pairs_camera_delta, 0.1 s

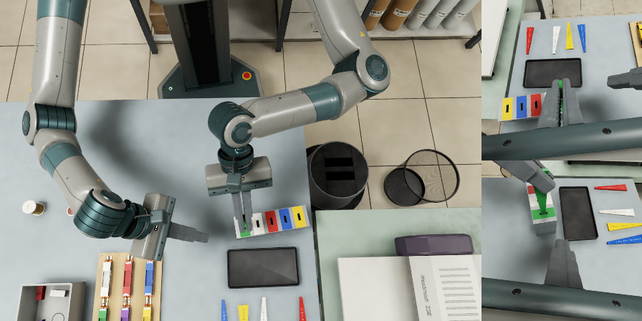R -93 181 768, 61 33 72, -18 94 -29, 0. L 10 146 737, 10 82 57, -99 16 -5, 5. Camera 923, 1 -29 -96

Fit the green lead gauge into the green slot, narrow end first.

R: position x=+0 y=+0 z=+0 grip=+1 | L: position x=+0 y=+6 z=+20 grip=-4
